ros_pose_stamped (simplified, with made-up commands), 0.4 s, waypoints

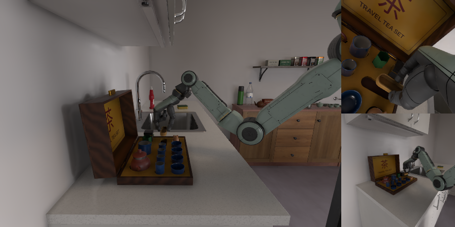R 685 -229 89, 0 -1 -100, 100 -2 0, 12, tips 20 34 148, 21 76 150, 8 54 76, -13 52 67. Base. Camera 628 582 354, 3 -97 -23, -100 -3 0
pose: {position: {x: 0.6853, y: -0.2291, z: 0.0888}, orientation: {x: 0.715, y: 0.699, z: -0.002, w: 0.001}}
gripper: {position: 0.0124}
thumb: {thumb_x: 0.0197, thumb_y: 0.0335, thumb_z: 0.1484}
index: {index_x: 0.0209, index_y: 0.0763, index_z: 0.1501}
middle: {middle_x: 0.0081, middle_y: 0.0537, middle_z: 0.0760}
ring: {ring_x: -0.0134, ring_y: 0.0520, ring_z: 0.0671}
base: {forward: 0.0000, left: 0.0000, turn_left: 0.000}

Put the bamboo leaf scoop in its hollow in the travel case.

pose: {position: {x: 0.6865, y: -0.2033, z: 0.0621}, orientation: {x: 0.710, y: 0.704, z: -0.001, w: -0.005}}
gripper: {position: 0.0000}
thumb: {thumb_x: 0.0204, thumb_y: 0.0463, thumb_z: 0.1455}
index: {index_x: 0.0221, index_y: 0.0642, index_z: 0.1462}
middle: {middle_x: 0.0081, middle_y: 0.0536, middle_z: 0.0762}
ring: {ring_x: -0.0133, ring_y: 0.0521, ring_z: 0.0672}
